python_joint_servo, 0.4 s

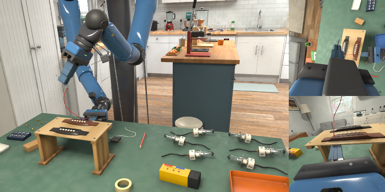R joints -43 5 60 -117 -44 -53, 547 36 917, 100 9 -3, 9 -100 0, 0. L joints -12 30 97 26 -100 -79, 624 2 1136, 29 -50 -82, -92 10 -39, 1. Torso joints 790. Base. Camera 1351 414 1350, -92 -18 -34, -18 98 -3
right.servo_j([-0.756, 0.081, 1.043, -2.041, -0.764, -0.932])
right.gripper.move(0.000)
left.servo_j([-0.210, 0.525, 1.687, 0.450, -1.750, -1.387])
left.gripper.move(0.001)
torso.move(0.790)
base.move(0.000, 0.000, 0.000)

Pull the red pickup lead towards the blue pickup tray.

right.servo_j([-0.758, 0.085, 1.026, -2.018, -0.754, -0.944])
left.servo_j([-0.211, 0.500, 1.709, 0.450, -1.746, -1.388])
left.gripper.move(0.000)
